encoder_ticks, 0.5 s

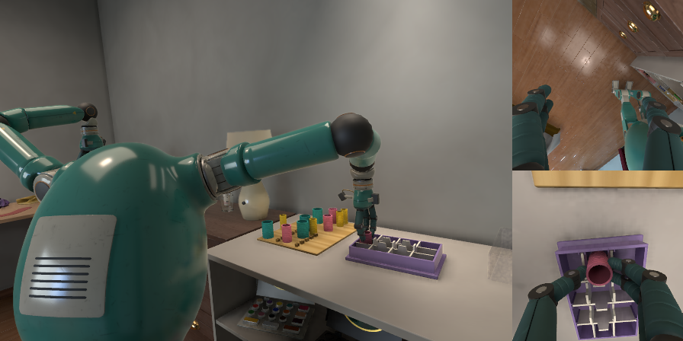R joints 114 132 -112 104 100 -72 23, 289 -613 68, 1 -2 -100, 86 -51 2, 27, tips 0 -22 145, 12 22 146, -12 22 146. L joints 32 124 12 107 -52 97 -60, 376 379 300, 0 0 -100, 0 -100 0, 126, tips 0 75 145, 12 -74 147, -12 -74 147. Torso joints 408. Base. Camera -668 -456 404, 98 18 -12, 17 -98 -7
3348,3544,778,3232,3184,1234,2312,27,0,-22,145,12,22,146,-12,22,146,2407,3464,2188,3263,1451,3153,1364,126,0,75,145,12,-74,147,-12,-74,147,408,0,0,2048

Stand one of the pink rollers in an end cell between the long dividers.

3347,3545,778,3232,3184,1236,2312,38,0,-28,145,12,27,146,-12,27,146,2407,3464,2188,3263,1451,3153,1364,126,0,75,145,12,-74,147,-12,-74,147,408,0,0,2048
